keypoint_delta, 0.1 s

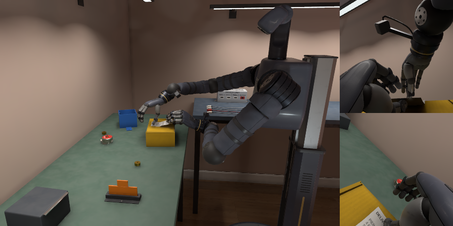R -113 400 1212, -25 94 -25, -88 -33 -35, 49, tips 15 16 124, 21 80 125, 4 81 125, -12 81 122, -27 83 109. L -1 392 1217, -93 27 26, 35 87 36, 21, tips 15 -26 125, 21 -62 125, 4 -62 125, -13 -63 122, -27 -64 110. Base. Camera 501, 0 28 96, 100 0 0

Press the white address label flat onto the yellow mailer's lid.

R500512502514505505487496495t499484500i500500500m500500500r500500500l500500500 L503500501498497499501504502t502498500i500500500m500500500r500500500l499500500 B500500500
